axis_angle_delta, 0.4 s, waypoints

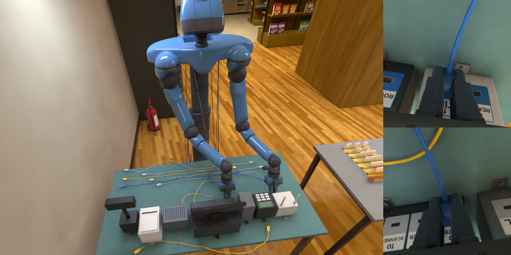R 572 69 50, 37 0 -93, 0 100 0, 14. L 574 362 50, 37 0 -93, 1 100 0, 14. Base. Camera 1206 -175 1195, -76 6 -64, 11 99 -5

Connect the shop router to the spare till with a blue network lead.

right position: 1.9 0.0 0.0; rotation: -0.03 -1.00 -0.02 0.6; gripper: 0.0
left position: 1.9 0.0 0.0; rotation: 0.06 -0.98 0.18 0.6; gripper: 0.0
base: -0.1 0.0 0.1
